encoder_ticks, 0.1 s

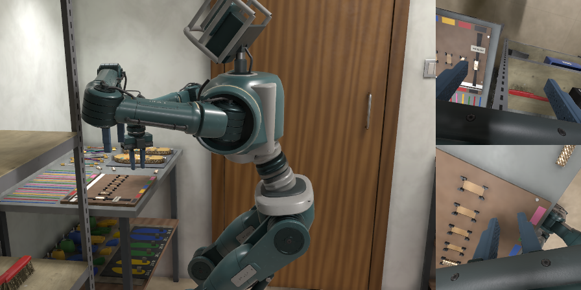R joints 78 53 -87 110 -100 86 -71, 430 -226 63, 1 0 -100, -79 -61 -1, 27. L joints 102 30 -85 107 -77 97 -102, 401 81 231, 0 0 -100, 0 100 0, 110. Torso joints 266. Base. Camera -73 1378 582, 12 -96 -26, -99 -12 0
2932,2652,1057,3296,914,3024,1245,27,3207,2393,1081,3267,1174,3155,889,110,266,0,0,2048

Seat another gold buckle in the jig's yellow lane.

2916,2751,1068,3333,919,3018,1343,27,3208,2392,1081,3267,1174,3155,889,110,266,0,0,2048
